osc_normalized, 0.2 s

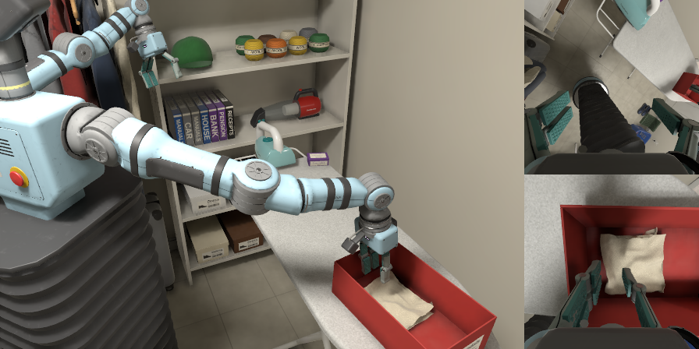R 231 -726 957, 12 -13 -98, -60 -80 3, 35. L 520 17 1236, -8 -34 -94, -12 -93 35, 120. Camera -481 -766 1624, 78 36 -52, 40 -92 -3

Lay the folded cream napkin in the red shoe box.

[0.011, -0.001, 0.047, 0.000, 0.000, 0.000, 0.42, 0.000, 0.000, 0.000, 0.000, 0.000, 0.000, -1.00]
